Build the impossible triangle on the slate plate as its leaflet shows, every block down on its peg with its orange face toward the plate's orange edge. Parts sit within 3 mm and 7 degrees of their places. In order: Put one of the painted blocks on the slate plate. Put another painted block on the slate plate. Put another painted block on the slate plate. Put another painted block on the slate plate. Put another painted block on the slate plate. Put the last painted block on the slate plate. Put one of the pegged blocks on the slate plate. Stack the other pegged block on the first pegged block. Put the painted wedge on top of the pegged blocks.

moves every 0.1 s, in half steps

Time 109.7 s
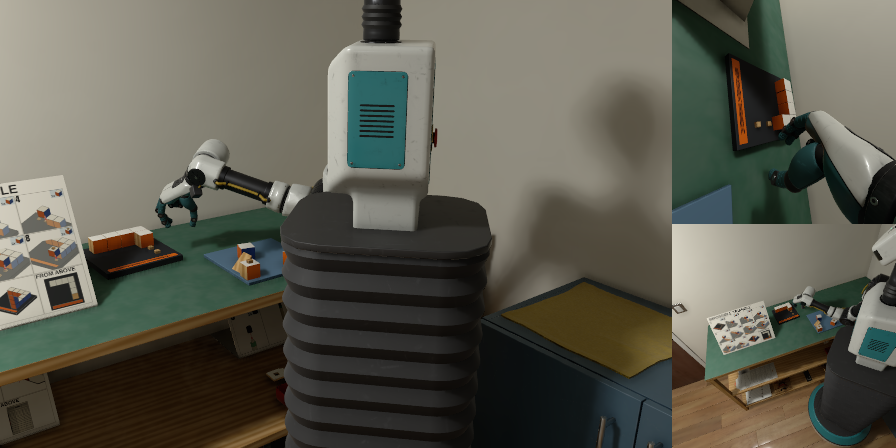C519 R400634654504593536401499514047t515516624i524578626m507578626r490541566l479540559e493607608

R575502482492558501500
R576504483492558501500
R578504483494556501500
R578504483494558501500
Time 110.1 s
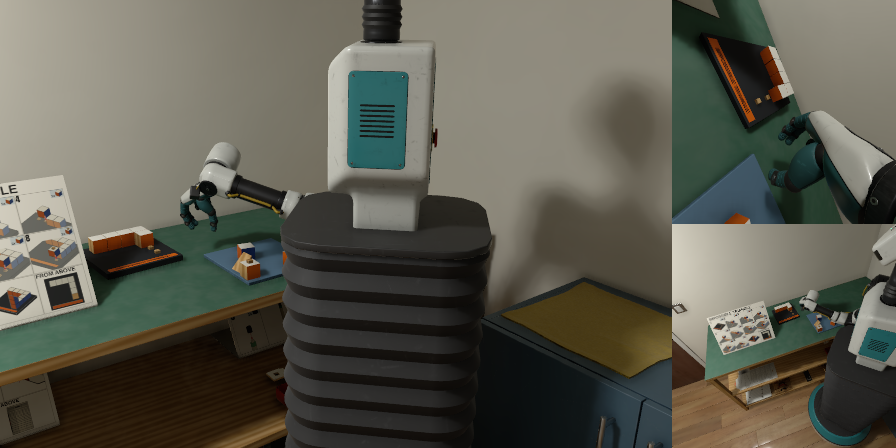C519 R415635651515595528413499550047t515516624i524578626m507578626r490541566l479540559e501611603

R578506483495558502500
R576508483493558503500
R576510483495556502500
R574510484495554502500
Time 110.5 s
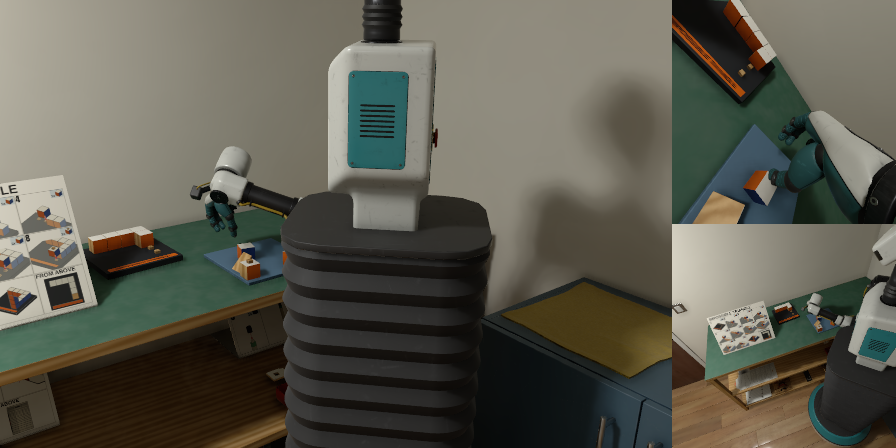C519 R430637647520596518438499578047t515516624i524578626m507578626r490541566l479540559e508614599

R565510484496548502500
R553508487496540502500
R535506491498528501500
R522504495498518501500
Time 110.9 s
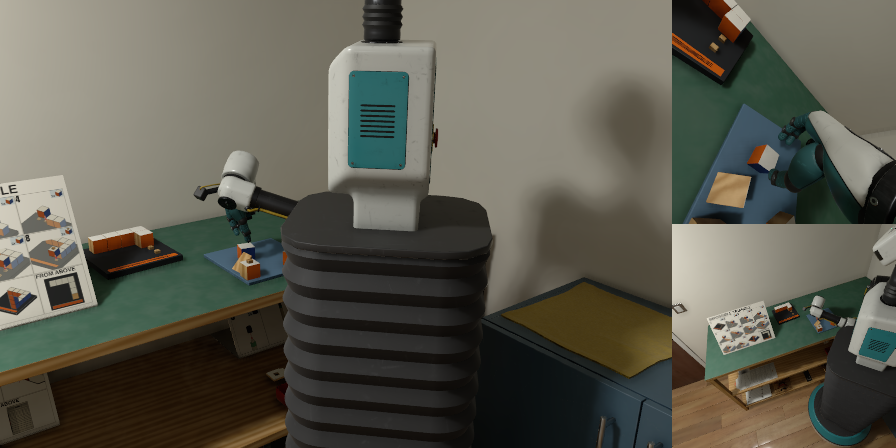C519 R440639645522597511458499591047t515516624i524578626m507578626r490541566l479540559e513615597

R509500496
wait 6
R499498498
hold
R497498499
